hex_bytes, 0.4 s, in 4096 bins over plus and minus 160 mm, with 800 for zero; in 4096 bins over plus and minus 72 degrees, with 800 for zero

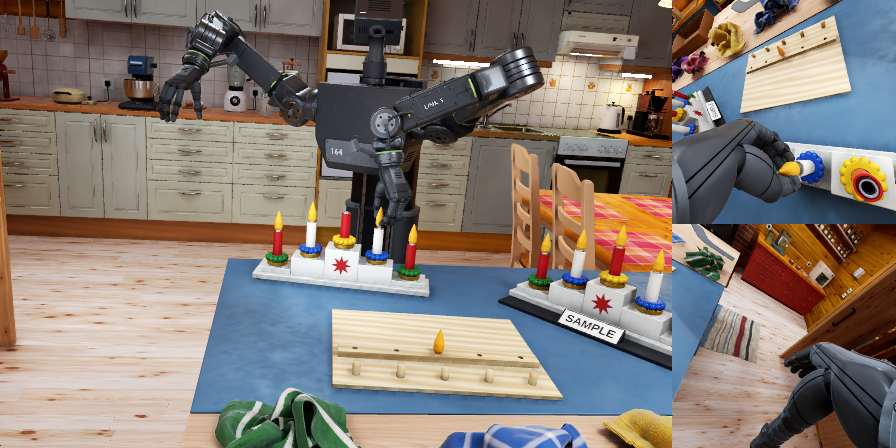R -336 144 1373, 0 100 0, -42 0 -91, 81, tips 13 -10 103, 18 89 104, 3 90 105, -11 90 102, -24 88 86. L 121 322 1247, -22 93 30, -56 -37 74, 13, tips 13 -26 104, 20 -52 105, 5 -52 104, -8 -34 52, -17 -34 47. Base. Camera 480, 2 26 96, 100 -7 0

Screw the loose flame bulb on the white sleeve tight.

8057FF7FE80080080000080080080080080080080080080080080080080080080081E7F88027FC62ACA8FFF8008008008008008008008117FE8017FF7E47FA7FD7E4800800800
